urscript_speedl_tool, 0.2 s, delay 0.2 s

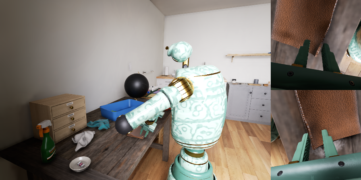R 143 509 1169, -39 92 -6, -85 -34 40, 26. L 59 508 969, -25 91 34, 88 36 -32, 26. Base. Camera 539, 0 19 98, 100 0 0

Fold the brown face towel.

speedl(in_tool([-0.016, -0.013, -0.034, 0.38, -0.03, 0.03]), a=5) # right
rq_move(183) # right
speedl(in_tool([-0.009, 0.004, -0.028, -0.33, -0.02, -0.04]), a=5) # left
rq_move(183) # left
set_base([0.000, 0.000, 0.00])
